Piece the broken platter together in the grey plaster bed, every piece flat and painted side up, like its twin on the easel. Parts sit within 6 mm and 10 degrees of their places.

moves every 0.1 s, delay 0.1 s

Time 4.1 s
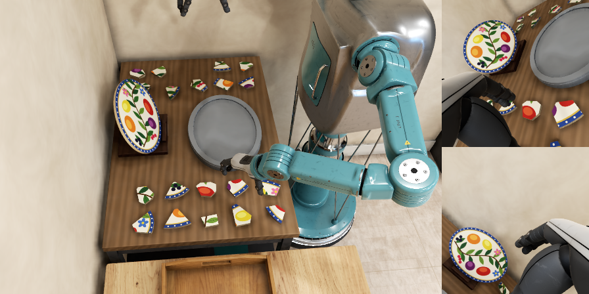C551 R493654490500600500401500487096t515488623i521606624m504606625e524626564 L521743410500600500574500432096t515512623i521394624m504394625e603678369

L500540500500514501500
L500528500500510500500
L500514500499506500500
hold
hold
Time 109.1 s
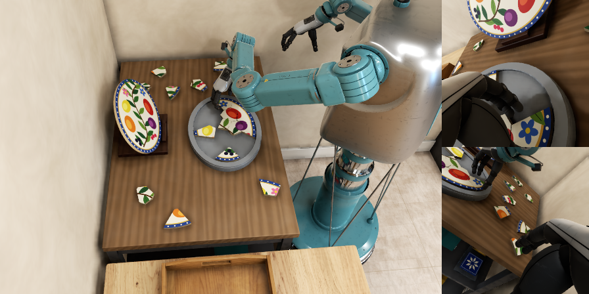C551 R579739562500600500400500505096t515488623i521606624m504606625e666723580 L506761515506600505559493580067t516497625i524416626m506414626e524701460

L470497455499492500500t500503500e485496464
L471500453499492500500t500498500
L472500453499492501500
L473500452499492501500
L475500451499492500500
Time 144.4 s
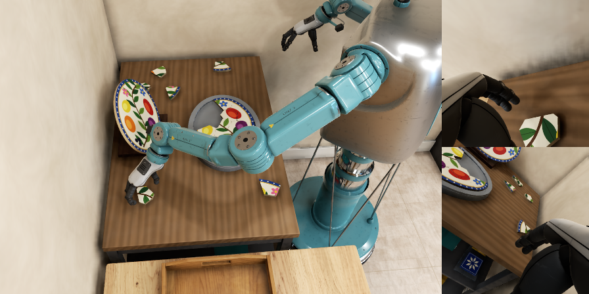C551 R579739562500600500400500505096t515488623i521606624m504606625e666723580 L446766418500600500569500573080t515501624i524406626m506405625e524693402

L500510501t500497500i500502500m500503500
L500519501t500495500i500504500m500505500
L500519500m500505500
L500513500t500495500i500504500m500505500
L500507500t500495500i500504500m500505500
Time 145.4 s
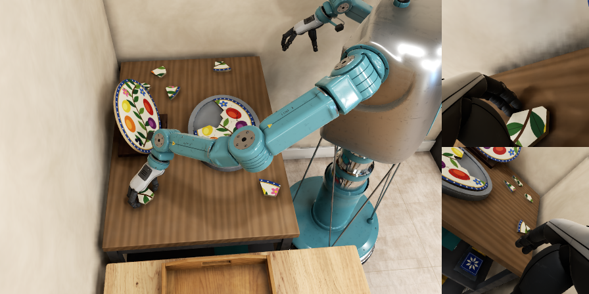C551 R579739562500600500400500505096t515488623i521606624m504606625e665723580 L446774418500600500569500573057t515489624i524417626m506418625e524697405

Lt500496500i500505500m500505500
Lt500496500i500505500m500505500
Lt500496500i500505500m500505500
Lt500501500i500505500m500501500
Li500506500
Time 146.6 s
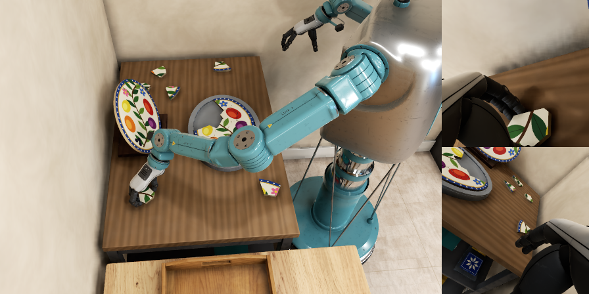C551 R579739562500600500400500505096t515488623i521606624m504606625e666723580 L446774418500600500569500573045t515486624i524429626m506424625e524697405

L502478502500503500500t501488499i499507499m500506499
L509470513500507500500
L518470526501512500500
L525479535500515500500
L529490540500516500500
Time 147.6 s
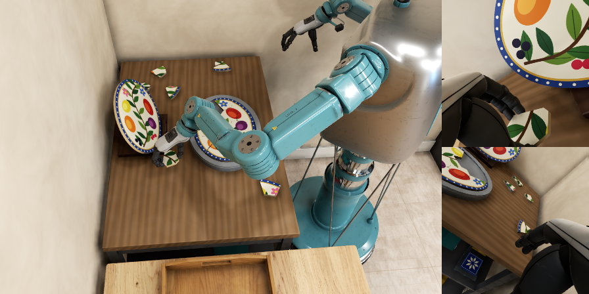C551 R579739562500600500400500505096t515488623i521606624m504606625e665723580 L467760449500600500592501538044t515486624i524429626m506425625e526692397

L530500543500515500500
L530500543500515499500
L530500543500515499500e496509517
L530500543500516500500e496509519
L530500543500515500500e497511521
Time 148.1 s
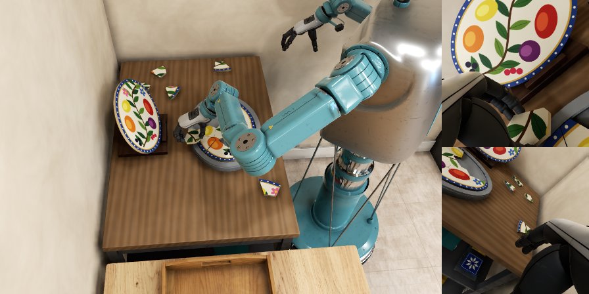C551 R579739562500600500400500505096t515488623i521606624m504606625e665723580 L483760472500600500599500511044t515486624i524429626m506425625e524698406

L530500543500515500500e497513523
L530500542501515500500e498512524
L527500538501514499500
L522500532500515499500t500488498
L512500519500528500500
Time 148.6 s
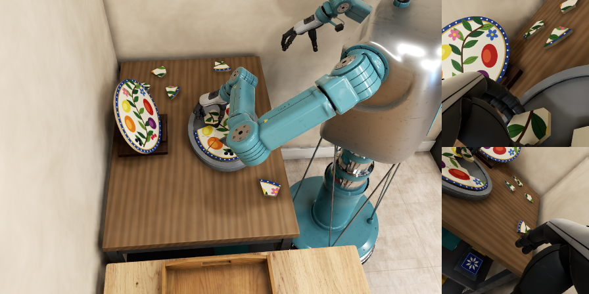C551 R579739562500600500400500505096t515488623i521606624m504606625e665723580 L499760494500600500599500483044t515486624i524429626m506425625e523703418

L504500506500544500500
L500500498501552499500e494471469
L500500498501553499500
L499499499501546500500e492471488
L498499499501539500500
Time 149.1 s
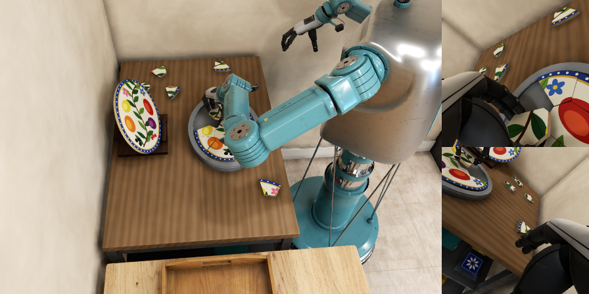C551 R579739562500600500400500505096t515488623i521606624m504606625e665723580 L501760498500600499554499416044t515486624i524429626m506425625e520691407

L498499498501535500500
L498499499501533500500
L498499500500532500500
L499499500500533500500
L500500500500538500500
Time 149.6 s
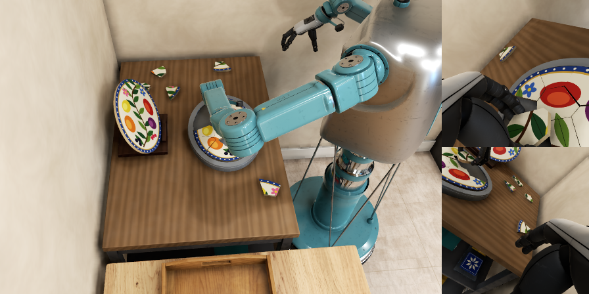C551 R579739562500600500400500505096t515488623i521606624m504606625e666723580 L500760497500600500500500400044t515486624i524429626m506425625e517685410

L501500500500545500500
L501500501500551500500
L500499501500553500500
L500499501500554500500
L501500500500554500500
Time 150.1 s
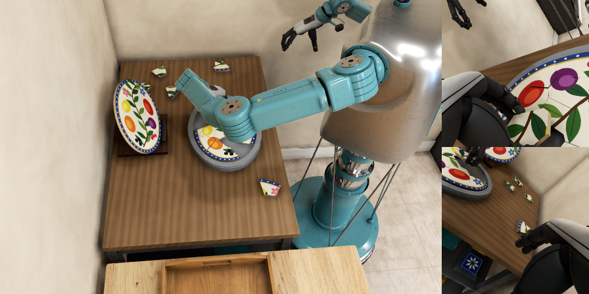C551 R579739562500600500400500505096t515488623i521606624m504606625e665723580 L500760497500600500419500441044t515486624i524429626m506425625e514691433

L499502500500542497500
L497507500500521491500
L497508500501506488500
L499506499
hold
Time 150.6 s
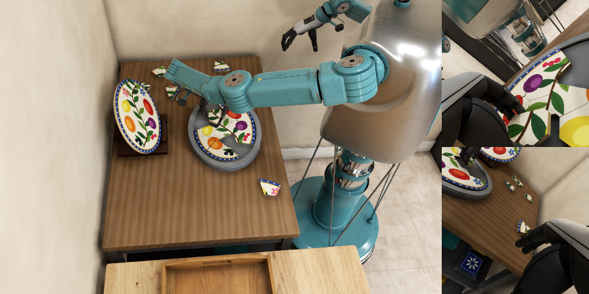C551 R579739562500600500400500505096t515488623i521606624m504606625e665723580 L500762498513599502402513486044t515486624i524429626m506425625e518693454

hold
L499500500499500500500
hold
hold
hold
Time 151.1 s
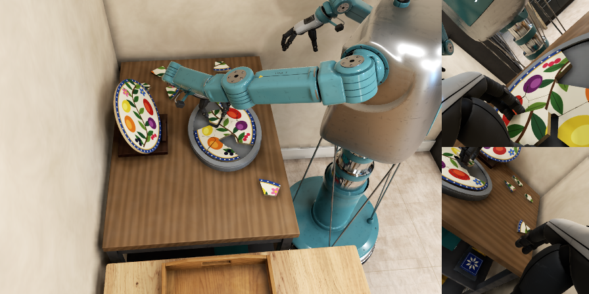C551 R579739562500600500400500505096t515488623i521606624m504606625e665723580 L500762498514599501402514486044t515486624i524429626m506425625e519693456

hold
L500503498501499500500
L500507498
L499509498
L499509499
hold
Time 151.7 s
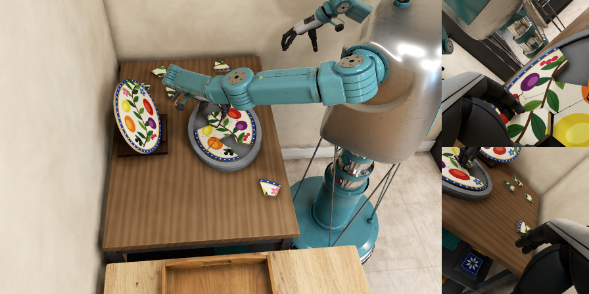C551 R579739562500600500400500505096t515488623i521606624m504606625e665723580 L500765497514599502402514485044t515486624i524429626m506425625e519694457

L500502499
hold
hold
R500510500 L500501500t501491500i500505499m500504499
R500520500 Lt500497500i500502500m500501500
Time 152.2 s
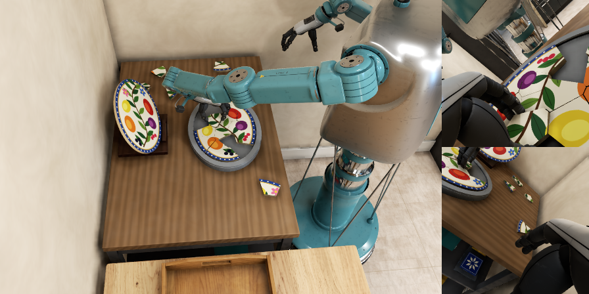C551 R579739562500600500400500505096t515488623i521606624m504606625e666723579 L500766497514599502402514485044t514486624i524429626m506425625e520695459

R500522500 L500501500t500501500i500499500m500499500
R500517500 L500500500t500501500i500498500
R500510500 L500493500500500502500t500501500i500497500m500498500
L500483500500500505500t500502500i500497500m500497500
L501476500499501509500t500505500i500492500m500494500e483483462
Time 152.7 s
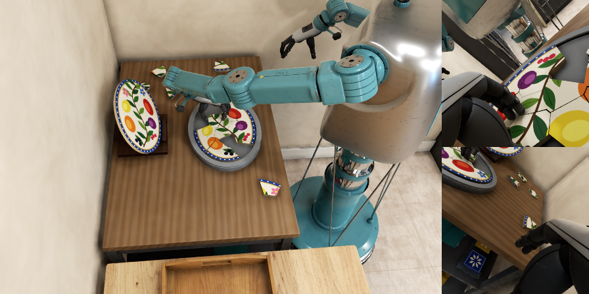C551 R579748562500600500400500505096t515488623i521606624m504606625e670724577 L500765497513599502402513485048t514488624i524427626m506423626e519694456

L502476500498501511500t501504500i499490500
L502485500499500507500t501500500i499493499
L501494500i500497499
hold
hold
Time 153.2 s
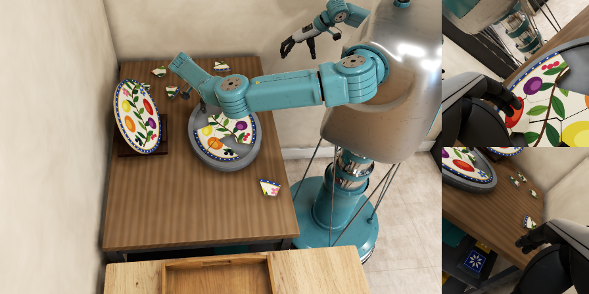C551 R579748562500600500400500505096t515488623i521606624m504606625e670724577 L500757496500600500401500486058t515490624i524417625m506417626e514688443

B501500499
B510501492
L500501501 B524501480
B538502468
B548502460
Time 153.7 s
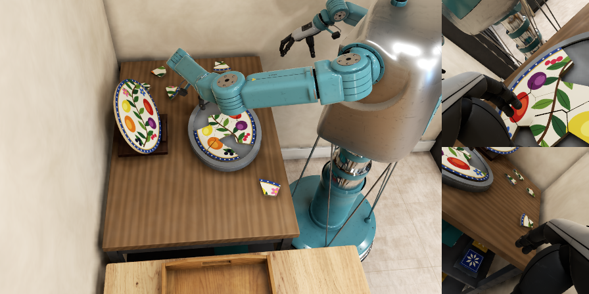C551 R577747567500600500400500510096t515488623i521606624m504606625e667724579 L495756505500600500401500490057t515490624i524417625m506417626e504688455

B550502459
B543501464
B531501473
R502499499 B515501487
hold
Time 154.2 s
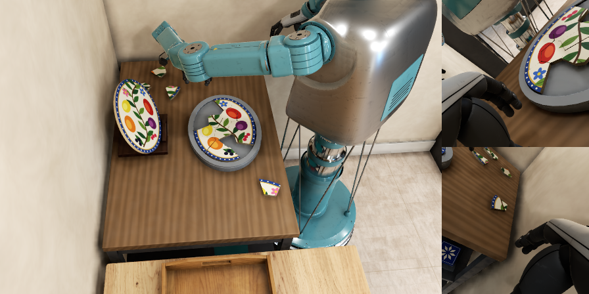C551 R570748587500600500403500523096t515488623i521606624m504606625e662724586 L481757537500600500400500503057t515490624i524417625m506417626e485688481

hold
hold
hold
hold
hold
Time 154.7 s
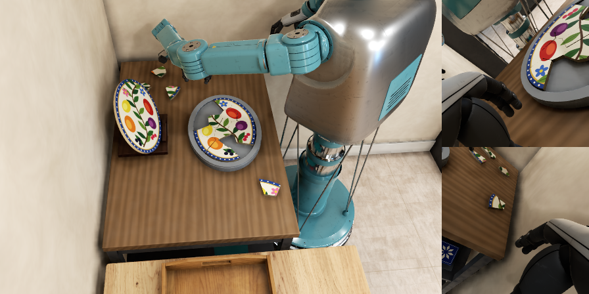C551 R571748587500600500403500522096t515488623i521606624m504606625e662724586 L482757536500600500400500503057t515490624i524417625m506417626e486688480

hold
L500500500
hold
hold
Lt500501500i500499500m500498500
L500500500500496500500
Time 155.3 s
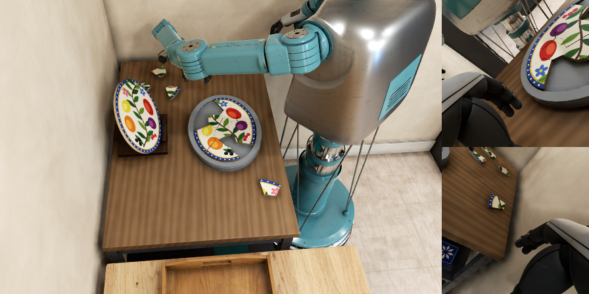C551 R571748587500600500403500522096t515488623i521606624m504606625e662724586 L482757536500600500400500503057t515490624i524417625m506417626e486688480

L500500500500478500500
L500500500500458500500
L499500499500448500500e492499446
L500500500501446500500
L500500500501448500500
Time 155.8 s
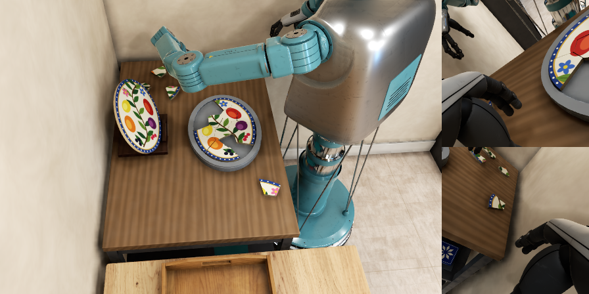C551 R571748587500600500403500522096t515488623i521606624m504606625e662724586 L481757536499600499417499445059t515490624i524416625m506415626e483688460

L500499500501450500500
L500499500501455500500e500488470
L501499500501461500500
L501500500501465499500e502498486
L502500500501465499500e507513486
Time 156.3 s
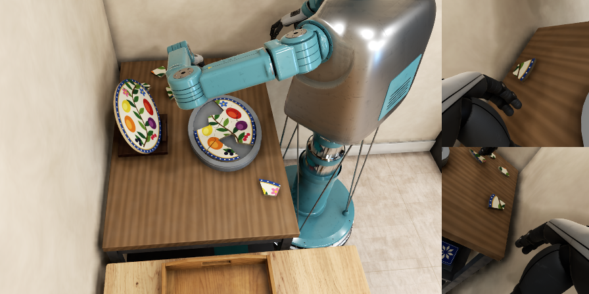C551 R571748587500600500403500522096t515488623i521606624m504606625e662724586 L481757535499600499478499402059t515490624i524416625m506415626e483684446

L501500500500463499500e511526488
L499500501500461500500e514532493
L498500501500455501500
L496499500501451501500
L483499502501462501500
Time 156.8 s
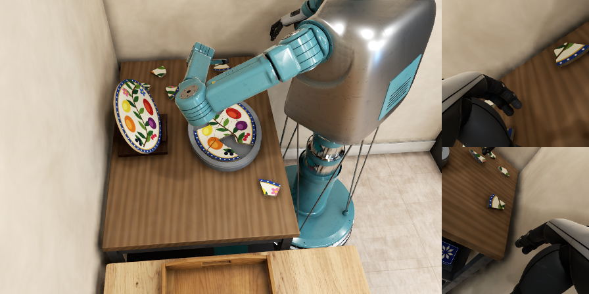C551 R571748587500600500403500522096t515488623i521606624m504606625e662724586 L482757536500600499547499412059t515490624i524416625m506415626e489696442

L466500503500477500500
L455500504500486500500
L452500504500488500500
L452500504500487501500
L452500504500487501500
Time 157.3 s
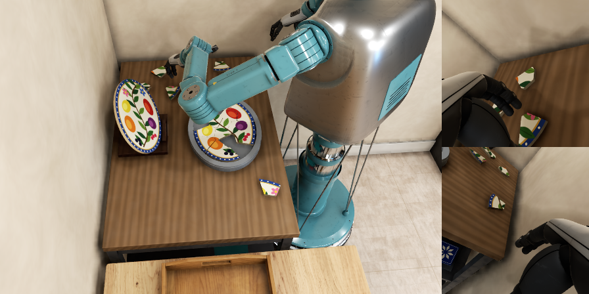C551 R571748587500600500403500522096t515488623i521606624m504606625e662724586 L464756537501600500582500442059t515490624i524416625m506415626e489700449

L451500504500487500500
L451501504500487500500
L452506504500487501500
L455511504500488501500
L466519503500489501500
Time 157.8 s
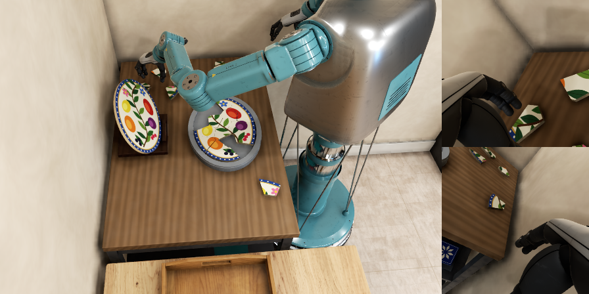C551 R571748587500600500403500522096t515488623i521606624m504606625e662724586 L436758539501600500594499466059t515490624i524416625m506415626e489700466

L479524501500491501500
L490518500500494501500
hold
hold
hold
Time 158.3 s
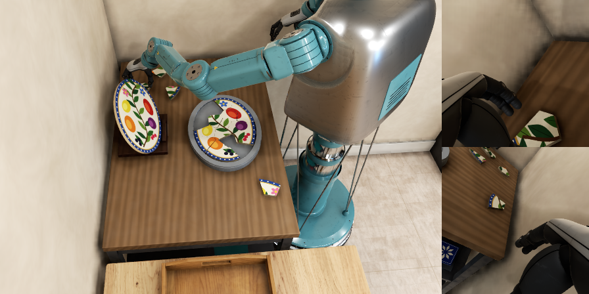C551 R571748587500600500403500522096t515488623i521606624m504606625e662724586 L427766539500600500597500477060t515490624i524416625m506415626e490702473

hold
hold
L501510500t500495500i500505500m500505500
L501520500
L500520500t500495500i500505500m500505500
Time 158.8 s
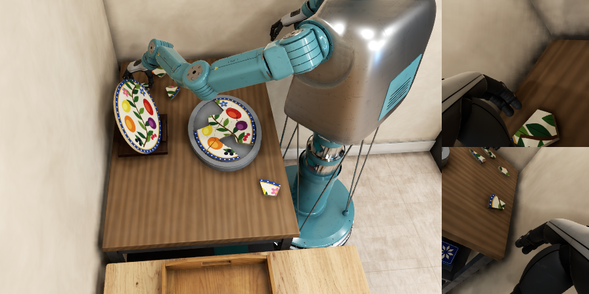C551 R571748587500600500403500522096t515488623i521606624m504606625e662724586 L428770539500600500597500477053t515487624i524420625m506419626e492703475

L499513500t500496500i500505500m500505500
L500507500t500496500i500505500m500505500
Lt500496500i500505500m500505500
Lt500496500i500505500m500505500
Lt500496500i500505500m500505500
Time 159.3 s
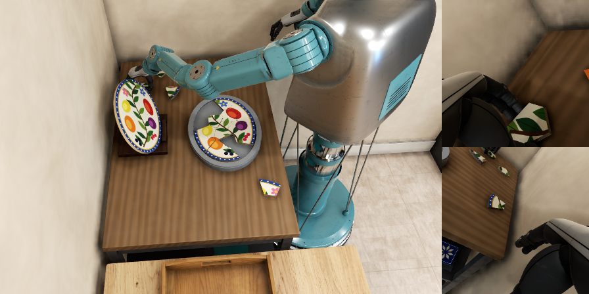C551 R571748587500600500403500522096t515488623i521606624m504606625e662724586 L428774539500600500597500477041t515482624i524426625m506426626e493704476

Lt500501500i500499500m500505500
Lm500505500
Lt500498500i499502500m500501500
Lt500492499i499505500m500502499
Lt501487498i499506499m500503498
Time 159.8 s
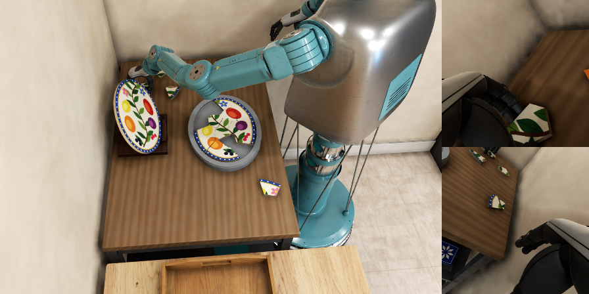C551 R571748587500600500403500522096t515488623i521606624m504606625e662724586 L428774539500600500597500477039t515483625i524428626m506430626e493704476

Lt501487498i500505499m500504498
Li500506499m500505499
hold
L500494500500501500500
L500482500500502500500e492492490
L508472497500505500500
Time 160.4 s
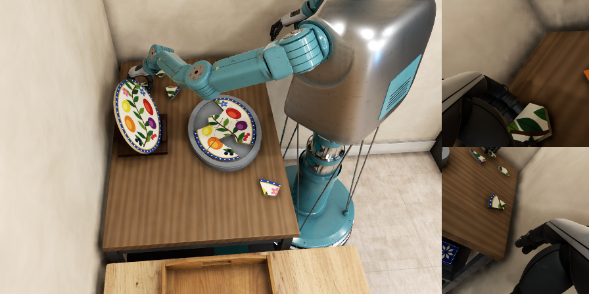C551 R571748587500600500403500522096t515488623i521606624m504606625e662724586 L428770539500600500597500476037t515481624i524428626m506430626e491703474

L523468491500510500500
L537475485500514500500
L546485481500516500500
L550494480499516499500
L551499480499516499500e502492459
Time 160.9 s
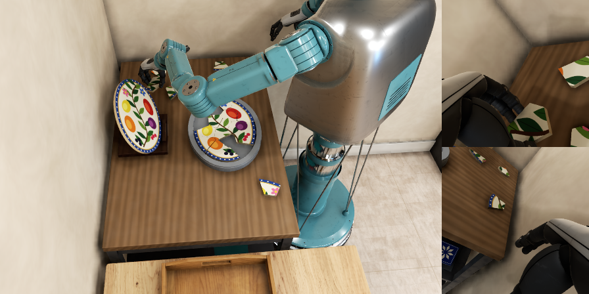C551 R571748587500600500403500522096t515488623i521606624m504606625e662724586 L447760532499600500588501453037t515481624i524428626m506430626e489700450

L551500480500516499500e503490462
L551500479500516499500e504490465
L551501479500516499500e505489468
L551501480500516499500
L551500480500516499500
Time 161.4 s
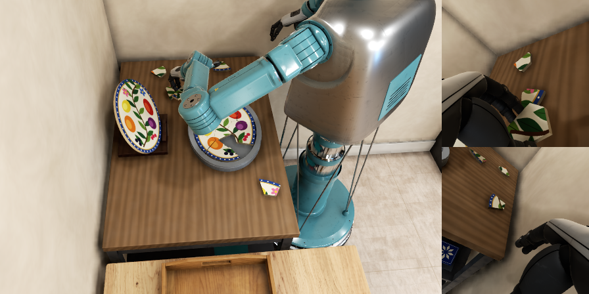C551 R571748587500600500403500522096t515488623i521606624m504606625e662724586 L475760521499600500571500429037t515481624i524428626m506430626e492695432

L550500480500516500500
L547501481500515500500
L543501483500513499500
L531500488499519499500
L515500494499530499500
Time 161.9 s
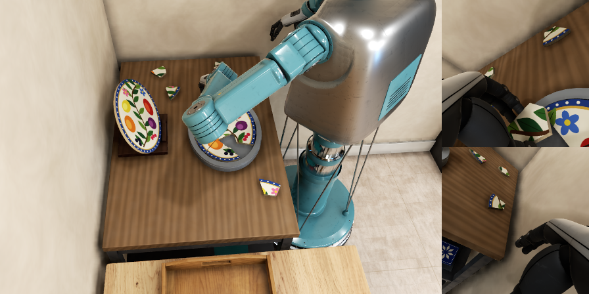C551 R571748587500600500403500522096t515488623i521606624m504606625e662724586 L498760512499600500547500411037t515481624i524428626m506430626e495689422

L503500498499538499500e493478498
L498500500500538499500
L497499501501534500500
L498499501501532500500
L499500501500533500500
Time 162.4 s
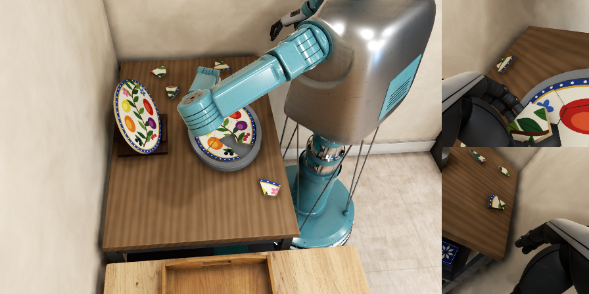C551 R571748587500600500403500522096t515488623i521606624m504606625e662724586 L499760511500600500483500401037t515481624i524428626m506430626e491682423

L499500501500535500500
L500499501500536500500
L501499501500541500500
L501500500500548500500
L500502500504539496500
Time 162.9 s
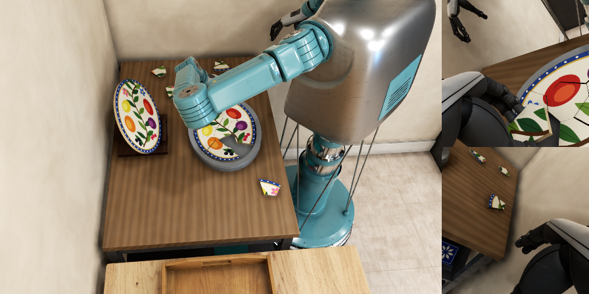C551 R571748587500600500403500522096t515488623i521606624m504606625e662724586 L499760511499600500421499438037t515481624i524428626m506430626e487686434

L499507499508519490500
L498509498507504491500e501506503
L499505499504500496500
hold
hold
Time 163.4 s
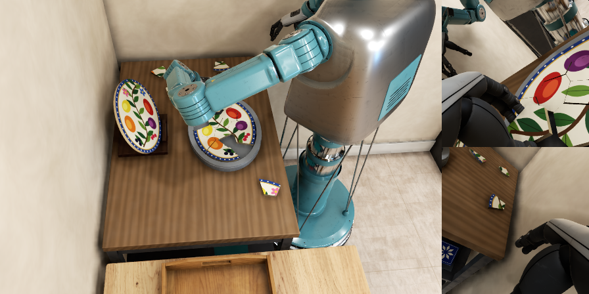C551 R571748587500600500403500522096t515488623i521606624m504606625e662724586 L499762512511599509413514453037t515481624i524428626m506430626e487689437

hold
hold
hold
L500500499
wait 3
L501503500500500499500
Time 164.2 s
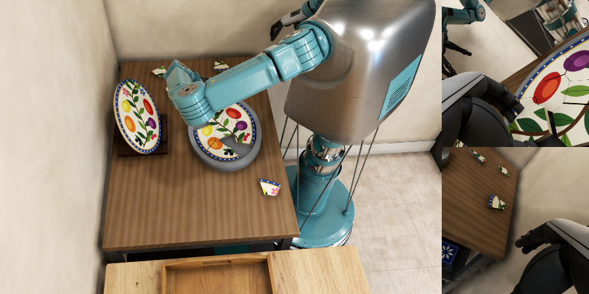C551 R571748587500600500403500522096t515488623i521606624m504606625e662724586 L499762511511599509413513453037t515481624i524428626m506430626e487689437

L501506500500499499500
L501509499
L500509498
L500506498
hold
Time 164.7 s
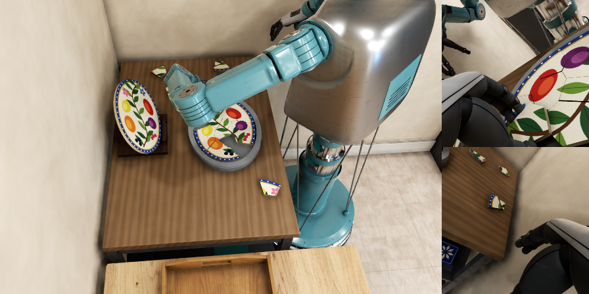C551 R571748587500600500403500522096t515488623i521606624m504606625e662724586 L499766511511599509413514452037t515481624i524428626m506430626e488691437

hold
hold
L500500500t501494499i499503499m500503499
L500501500t501500500i500501500m500501500
Lt500501500i500499500m500499500
L500499500t500501500i500498500m500498500
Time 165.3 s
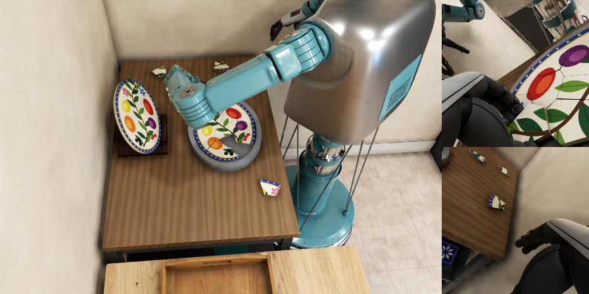C551 R571748587500600500403500522096t515488623i521606624m504606625e662724586 L499766511511599509413514452039t515483624i524427626m506430626e488691437

L500493500t500502500i500497500m500497500
L501483500499500501500t500502500i500497500m500497500
L501472500497501505500t500505500i500494500m500491500
L501464501495501507500t500503500
L501465501494500507500m500495500
